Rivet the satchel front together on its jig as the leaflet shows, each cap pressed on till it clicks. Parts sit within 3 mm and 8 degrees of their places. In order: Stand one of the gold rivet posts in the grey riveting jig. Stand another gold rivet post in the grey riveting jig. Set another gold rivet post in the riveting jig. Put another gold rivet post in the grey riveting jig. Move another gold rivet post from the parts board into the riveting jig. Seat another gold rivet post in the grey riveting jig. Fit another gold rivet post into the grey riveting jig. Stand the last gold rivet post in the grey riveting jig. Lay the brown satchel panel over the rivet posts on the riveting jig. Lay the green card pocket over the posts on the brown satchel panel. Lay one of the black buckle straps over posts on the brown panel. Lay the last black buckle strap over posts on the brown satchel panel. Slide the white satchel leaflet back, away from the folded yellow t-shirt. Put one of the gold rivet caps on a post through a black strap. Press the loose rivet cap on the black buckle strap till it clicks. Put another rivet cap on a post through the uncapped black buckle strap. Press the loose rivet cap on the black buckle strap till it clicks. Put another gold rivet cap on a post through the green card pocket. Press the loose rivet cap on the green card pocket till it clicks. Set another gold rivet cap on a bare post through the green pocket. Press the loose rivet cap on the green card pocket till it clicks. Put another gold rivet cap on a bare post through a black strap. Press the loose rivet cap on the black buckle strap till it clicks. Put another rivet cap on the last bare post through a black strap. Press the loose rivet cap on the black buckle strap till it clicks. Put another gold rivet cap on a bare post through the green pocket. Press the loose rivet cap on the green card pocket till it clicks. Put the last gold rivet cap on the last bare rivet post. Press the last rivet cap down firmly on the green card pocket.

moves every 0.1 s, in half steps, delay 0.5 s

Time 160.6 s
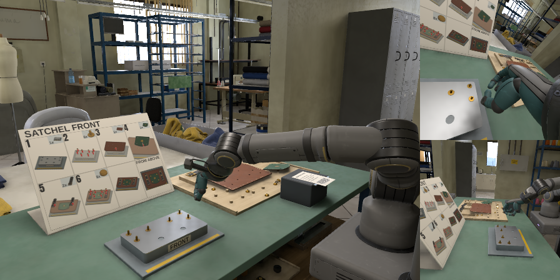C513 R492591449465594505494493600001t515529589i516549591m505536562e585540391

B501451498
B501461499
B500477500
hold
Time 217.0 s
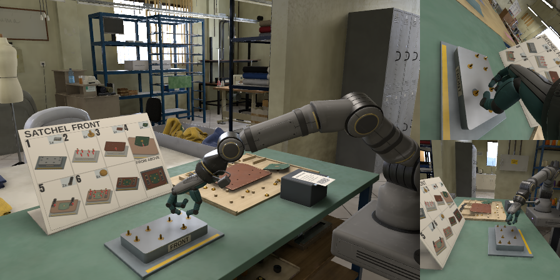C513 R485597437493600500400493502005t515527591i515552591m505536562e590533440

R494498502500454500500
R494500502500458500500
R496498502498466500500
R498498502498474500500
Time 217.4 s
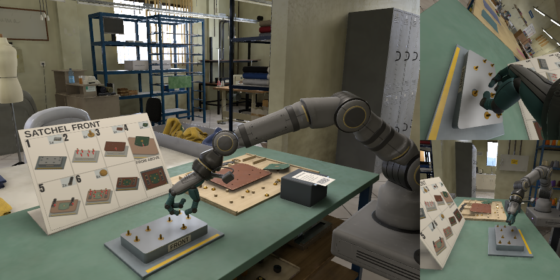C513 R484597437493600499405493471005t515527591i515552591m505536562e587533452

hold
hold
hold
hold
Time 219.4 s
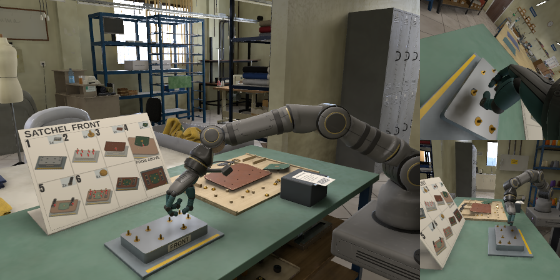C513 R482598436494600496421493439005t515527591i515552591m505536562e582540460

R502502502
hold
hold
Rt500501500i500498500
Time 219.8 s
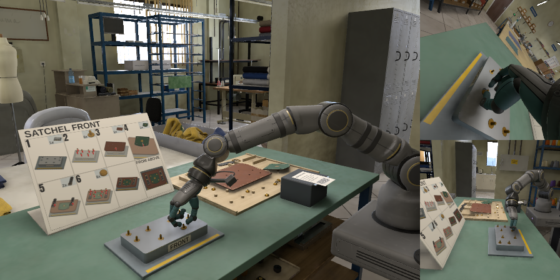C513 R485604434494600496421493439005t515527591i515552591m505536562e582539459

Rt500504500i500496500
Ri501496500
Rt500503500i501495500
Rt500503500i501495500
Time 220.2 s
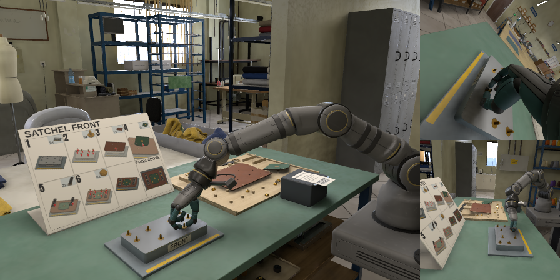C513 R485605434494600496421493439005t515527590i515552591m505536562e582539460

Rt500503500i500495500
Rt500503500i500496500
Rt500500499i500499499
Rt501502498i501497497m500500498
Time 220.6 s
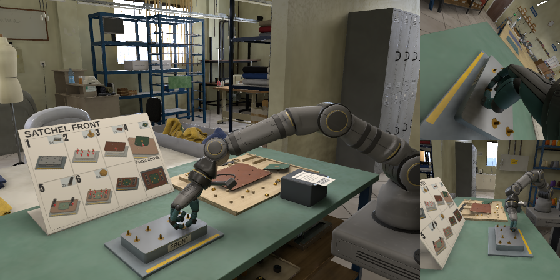C513 R485605434494600496421493439001t515530590i515549591m505536562e582540460

Rm500500497
Rt500503499
Ri500497499m500500497
Rt500502499
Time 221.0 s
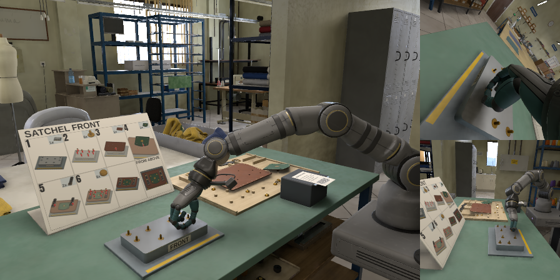C513 R485605434494600496421493439000t515532591i516545592m505536562e582539460

R500500500m500500498
R498500498
hold
R498502496
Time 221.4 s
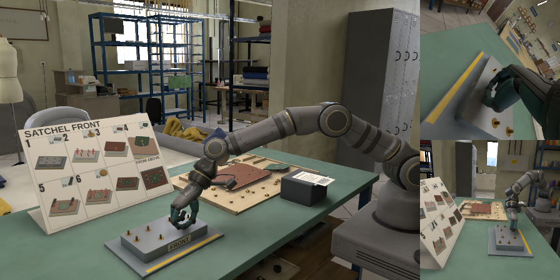C513 R485605434494600496421493439000t515531590i516545591m505536560e582540460

R498502496
R496502496
hold
hold
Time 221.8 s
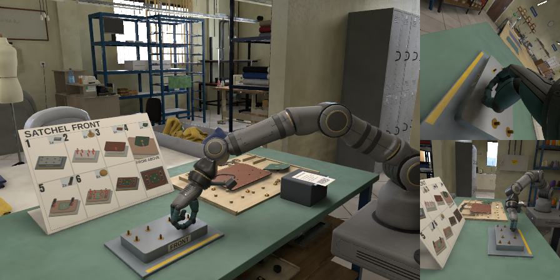C513 R485605434494600496421493439000t515531590i516544592m505537557e582540459

hold
Rt500502500i500499500
Rt500501500i500501500
Rt500499500
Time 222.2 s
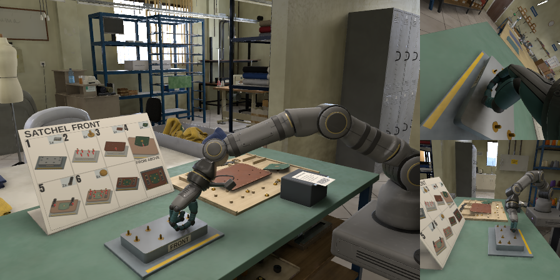C513 R484606433494600496421493439000t514531590i516544592m505536557e581541459

Rt500498500i500502500
Rt500497500i499503500
Rt500497500i499503500
Rt500495500i499504500
Rt500495500
Ri500502500
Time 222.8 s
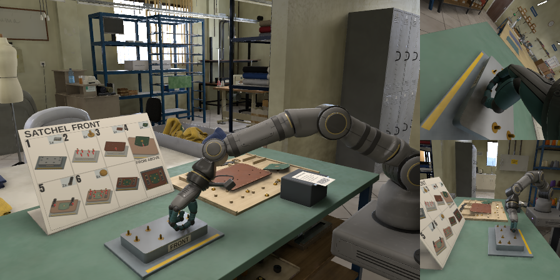C513 R484605433494600496421493439000t514529590i516544591m505536557e581541459

hold
R502496502
R502488502
R500476504
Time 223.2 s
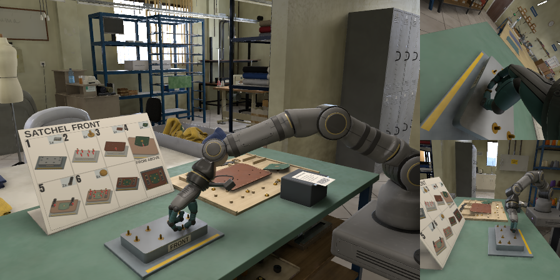C513 R484605433494600496421493439004t514526590i515548591m505536557e581541459

R495462512t500502500i499502500m500500502
R493458519t500504500m500500504
R492462523m500500502
R495474516i500501500m500500502
R499486510m500500502
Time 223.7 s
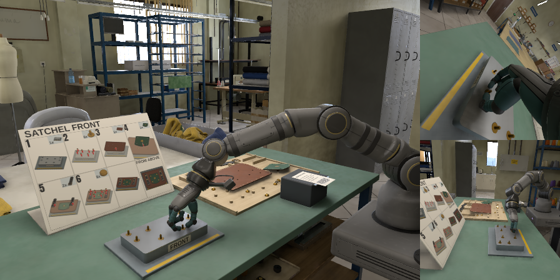C513 R484605433494600496421493439007t514523590i515550592m505536557e581541459

hold
hold
hold
Rt500499501i500501501m500500501
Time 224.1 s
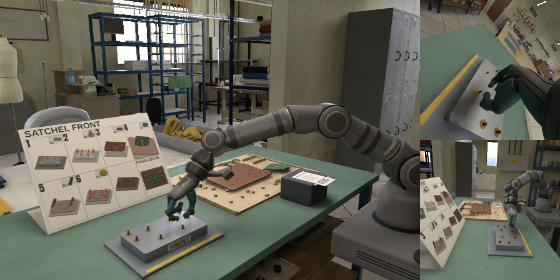C513 R483599435494600496421493439005t514526590i515552592m505536560e582540459

Rt500495506i499507508m499501506
Rt500482514i499520514m498508526
Rt501472513i501529511m498532540
Rt500471506i503525503m499545534
Rt498480500i504514499m500542516
Rt498489498i503508498m501526502
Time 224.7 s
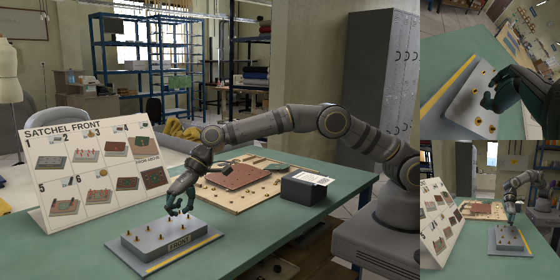C513 R482597436494600496421493439005t514527590i515552592m506536562e582540460

Ri501504499m500512499
hold
Rt500507501i500495501m500494500
Rt499522502i500488503m500481501
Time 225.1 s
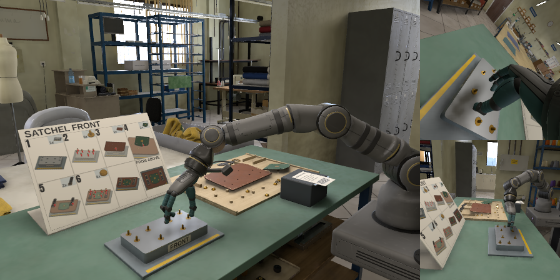C513 R482597436494600496421493439059t515500605i515581606m503563603e582540460

Rt499534501i500484502m500481500
Rt499529501i500487502m500484500
Rt501521499i500491500
Ri500493499
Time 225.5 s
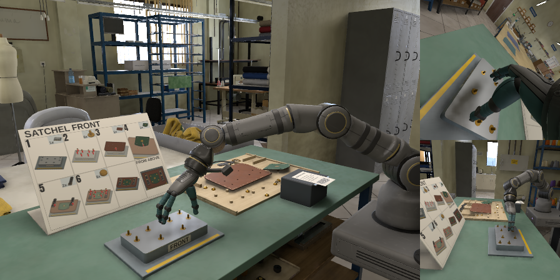C513 R482597436494600496421493439080t513490603i518589604m504589605e582540460

Rt501506499
Ri500496499
hold
hold
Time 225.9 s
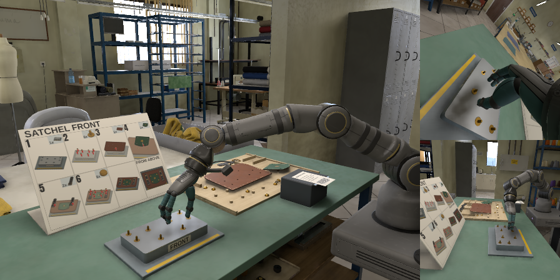C513 R482597436494600496421493439039t512519605i518573607m504569605e582540460

R507478514
R512460529500502498500
R512452559502514496500e517476507
R506462584504526494500e514480505
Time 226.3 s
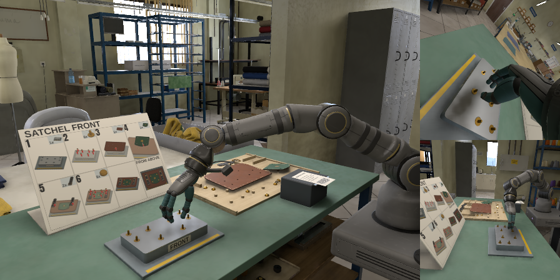C513 R482597436494600496421493439022t513530604i517565606m504565606e582540460

R501478598505536492500
R497488604505540490500
R501498602505542490500
R505500602505544490500
R511500599505544490500
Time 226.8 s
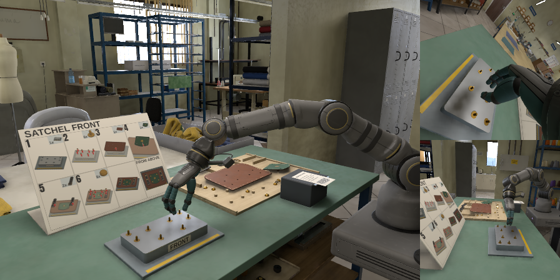C513 R484592441495600496419494441021t513531604i517564606m504565606e583538461

R515498597503544488500
R519498595503544488500
R523498593501544488500
R527498592501542488500
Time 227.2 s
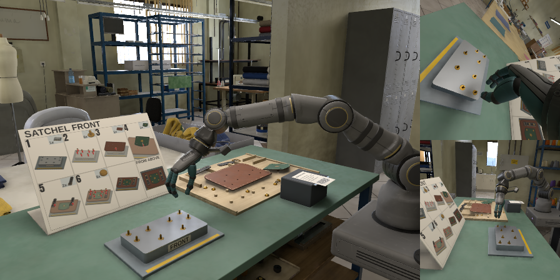C513 R484589461501600500407501464021t513531604i517564606m504565606e585536463

R529498590501542488500
R532500588499542488500
R536500582499544488500
R538500582497544488500
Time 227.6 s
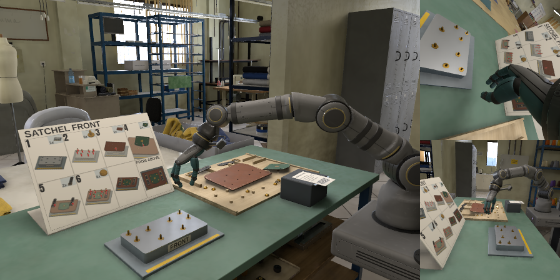C513 R486589476508600500401508488021t513531604i517564606m504565606e585536464

R540498577497544488500
R541498575495542488500
R545498571495542490500
R547500567495542490500
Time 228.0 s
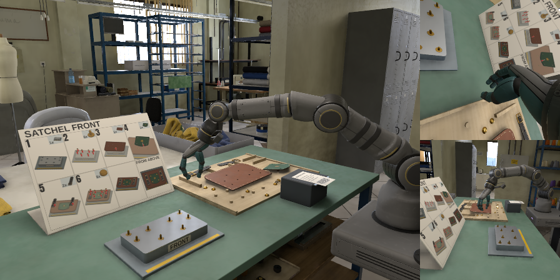C513 R491589492515599498402515514021t513531604i517564606m504565606e585537467

R549500565495544490500
R548500561493544490500
R548500559491544491500
R548498555491542491500
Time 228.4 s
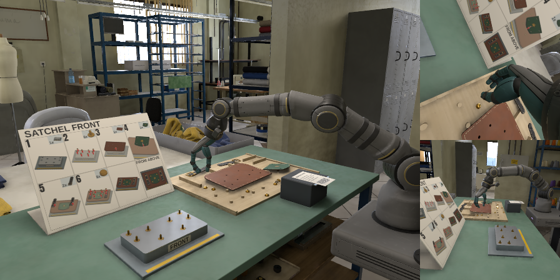C513 R498589506521597490411523540021t513531604i517564606m504565606e585537470

R548498553491542491500
R548498549491542493500
R549500547489544493500
R547500543490544495500
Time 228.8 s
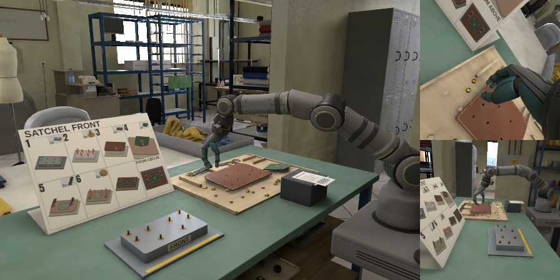C513 R507589517522596481426529561021t513531604i517564606m504565606e586537473

R547500541490542495500
R547500539490542495500
R547500537490542495500
R545500535488544497500
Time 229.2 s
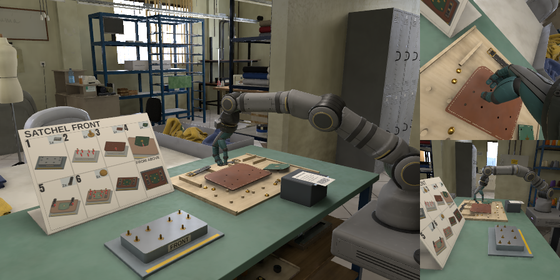C513 R515589526521593470446537576021t513531604i517564606m504565606e586538477

R542500533488544497500e503508518
R540500533488542499500
R538500531488542499500
R536500531488542501500
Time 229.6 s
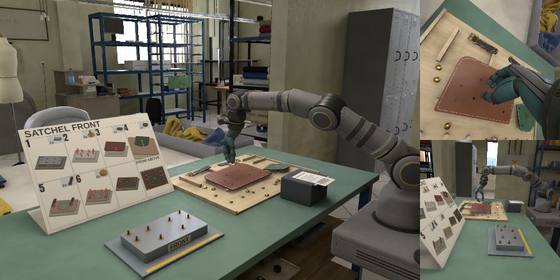C513 R523589533514590459469543585021t513531604i517564606m504565606e588538480

R536500529488542501500
R534500530488542501500
R534500530488544501500
R532500530488544503500
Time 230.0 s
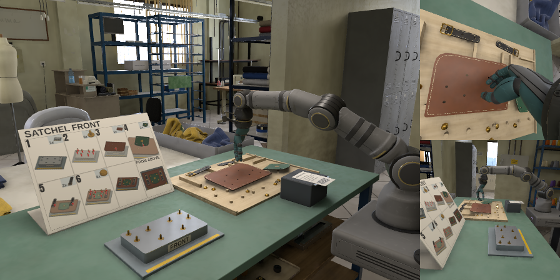C513 R530589538504587450494550586021t513531604i517564606m504565606e588539484

R530500530488544505500
R528500532490542505500
R526500532490542507500
R526500532490542507500
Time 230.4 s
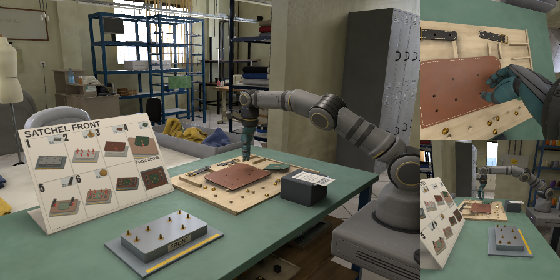C513 R536589543489583445516556581021t513531604i517564606m504565606e590539488

R527504534490542507500
R529518540490538507500
R529534544492530505500
R520530533496518502500
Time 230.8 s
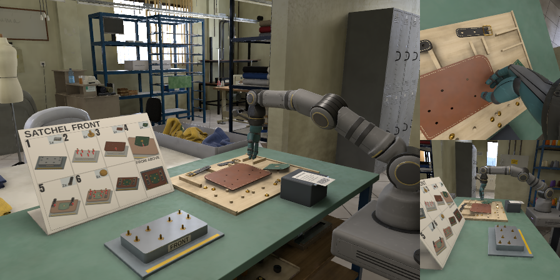C513 R541589549472578444535562570021t513531604i517564606m504565606e593539491

hold
hold
hold
R504510506500500502500
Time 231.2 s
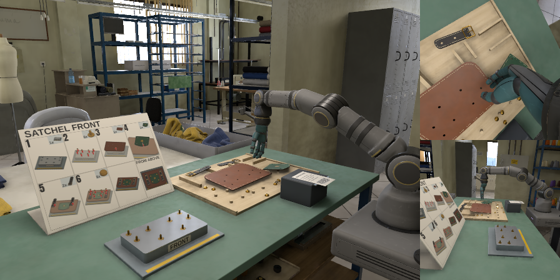C513 R545590555455574449549568555021t513531604i517564606m504565606e595540495

R507520512
R507520512
hold
hold
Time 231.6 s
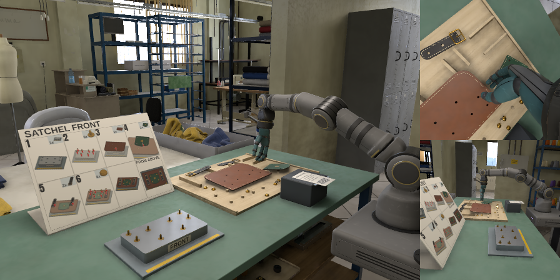C513 R547594559450572452552569550021t513531604i517564606m504565606e596542498

hold
hold
hold
hold
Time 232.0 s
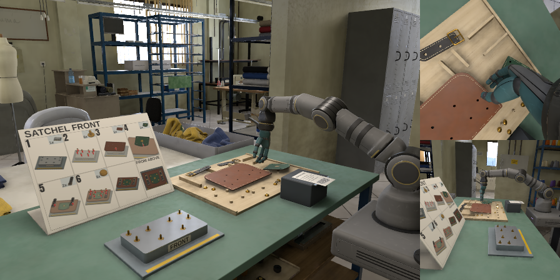C513 R548597561450572452552570550021t513531604i517564606m504565606e596543499

R498510498
R496520496
R494532494
R494536494
R491530491
R489520489
R485508485
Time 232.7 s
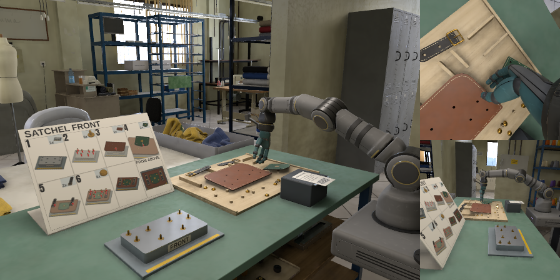C513 R548597561450572452552570550021t513531604i517564606m504565606e596543499

R485502483
R483498483498500500500m500501500
R487494487496500504500
R494490494489500511500m499502500
